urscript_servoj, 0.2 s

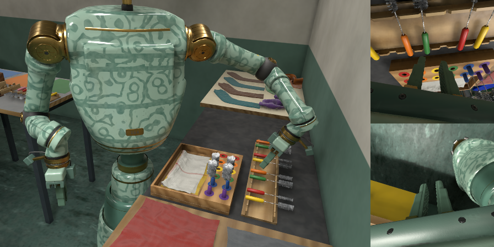R joints -19 20 -13 134 147 122 75, 247 -237 46, 13 -1 -99, -99 9 -13, 15. L joints -23 70 7 99 124 -99 70, 262 450 99, -18 -41 -89, 65 -73 21, 26. Torso joints 406. Base. Camera 987 -77 646, -86 26 -43, 27 96 5
servoj([-0.3361, 0.3449, -0.2196, 2.3331, 2.5618, 2.1377, 1.3132]) # right
rq_move(220) # right
servoj([-0.3936, 1.2235, 0.1194, 1.7193, 2.1648, -1.7193, 1.2142]) # left
rq_move(195) # left
set_torso([0.406])
set_base([0.000, 0.000, 0.0000])

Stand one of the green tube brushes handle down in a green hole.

servoj([-0.2588, 1.2463, -0.0395, 1.6343, 2.2265, -1.7562, 1.2933]) # left
set_base([0.000, 0.000, -0.0007])
